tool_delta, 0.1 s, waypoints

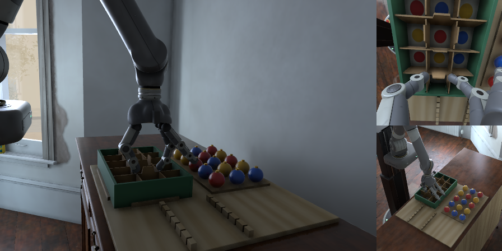R -96 234 719, 1 100 0, 91 -1 41, 44, tips 0 -36 176, 30 124 158, 0 31 178, -30 121 160. Base. Camera 1277, 1 17 99, 100 -5 0

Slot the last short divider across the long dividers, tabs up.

R500500490500500500497t500502500i500500500m500500500r500504496 B500500500
